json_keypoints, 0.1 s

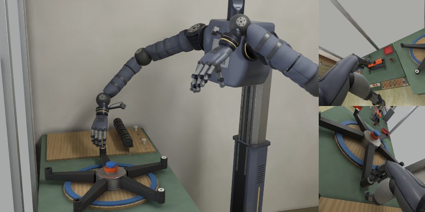R 509 -366 89, 2 2 -100, 52 85 3, 33, tips 15 21 124, 21 69 125, 4 70 124, -13 73 122, -28 75 109. L 434 333 509, 0 0 -100, -100 0 0, 96, tips 15 12 123, 21 -106 124, 4 -106 125, -13 -107 122, -28 -104 102. Base. Camera 1241 1353 796, -50 -82 -27, -86 52 2
{"right": {"points": [506.1, -368.9, 208.5, 494.6, -388.7, 87.8, 522.5, -343.2, 89.5], "thumb": [15.0, 21.1, 124.3], "index": [20.8, 68.6, 124.5], "middle": [3.7, 70.4, 124.4], "ring": [-12.7, 73.0, 121.7], "little": [-27.8, 75.0, 108.8]}, "left": {"points": [433.6, 333.8, 629.3, 376.1, 333.4, 509.0, 492.1, 333.4, 509.5], "thumb": [15.1, 12.0, 123.1], "index": [21.1, -105.7, 124.2], "middle": [4.0, -106.2, 125.3], "ring": [-12.6, -106.9, 121.5], "little": [-28.2, -104.4, 102.2]}, "base": [0.0, 0.0, 0.000]}

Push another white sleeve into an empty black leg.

{"right": {"points": [505.4, -370.0, 189.7, 490.2, -395.4, 69.7, 520.9, -344.8, 69.7], "thumb": [15.1, 21.2, 124.3], "index": [21.0, 76.7, 126.6], "middle": [3.9, 74.6, 126.4], "ring": [-12.7, 73.4, 121.7], "little": [-27.8, 75.1, 108.8]}, "left": {"points": [439.6, 329.9, 628.8, 381.6, 329.9, 508.8, 497.6, 329.9, 508.8], "thumb": [15.0, 12.0, 123.1]}, "base": [0.1, 0.0, 0.000]}
